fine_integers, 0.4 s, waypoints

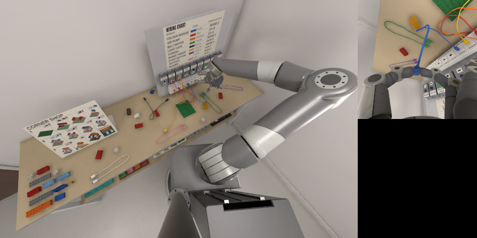R 628 -144 259, 39 -21 -90, 57 82 5, 11, tips 0 -20 157, 30 124 158, 0 14 160, -30 126 155. Base. Head -4 62. Camera 4 152 923, 47 -3 -88, -7 -100 0
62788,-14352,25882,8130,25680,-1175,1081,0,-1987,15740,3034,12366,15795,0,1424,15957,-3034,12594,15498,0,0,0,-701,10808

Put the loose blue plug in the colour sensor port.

62777,-1911,24606,2186,26855,299,0,0,-1202,15316,3034,12661,15498,0,313,15415,-3034,12563,15560,5,0,3,-680,10808
